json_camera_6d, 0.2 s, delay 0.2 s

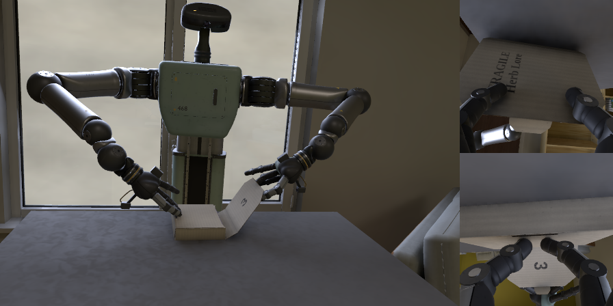R -155 165 1068, 71 66 27, -19 -19 96, 8, tips 0 -14 145, 23 102 129, 0 12 147, -23 103 129. L 85 115 1103, -82 56 -7, 26 25 -93, 64, tips 0 42 145, 23 -100 132, 0 -40 147, -23 -102 129. Base. Camera 1255, 7 -98 -19
{"right": {"position": [-0.155, 0.165, 1.068], "rotation": [-0.683, 0.731, 0.007, -0.191, -0.188, 0.964], "gripper": 0.008, "thumb": [0.000, -0.014, 0.145], "index": [0.023, 0.102, 0.129], "middle": [0.000, 0.012, 0.147], "ring": [-0.023, 0.103, 0.129]}, "left": {"position": [0.085, 0.115, 1.103], "rotation": [0.508, 0.785, 0.354, 0.257, 0.255, -0.932], "gripper": 0.064, "thumb": [0.000, 0.042, 0.145], "index": [0.023, -0.100, 0.132], "middle": [0.000, -0.040, 0.147], "ring": [-0.023, -0.102, 0.129]}, "base": [0.000, 0.000, 0.000]}

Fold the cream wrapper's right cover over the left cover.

{"right": {"position": [-0.156, 0.169, 1.069], "rotation": [-0.686, 0.727, 0.014, -0.191, -0.198, 0.961], "gripper": 0.011, "thumb": [0.000, -0.016, 0.146], "index": [0.023, 0.103, 0.129], "middle": [0.000, 0.012, 0.147], "ring": [-0.023, 0.103, 0.129]}, "left": {"position": [0.015, 0.120, 1.088], "rotation": [0.643, 0.708, 0.291, 0.208, 0.205, -0.957], "gripper": 0.063, "thumb": [0.000, 0.042, 0.145], "index": [0.023, -0.103, 0.129], "middle": [0.000, -0.040, 0.147], "ring": [-0.023, -0.103, 0.130]}, "base": [0.000, 0.000, 0.000]}
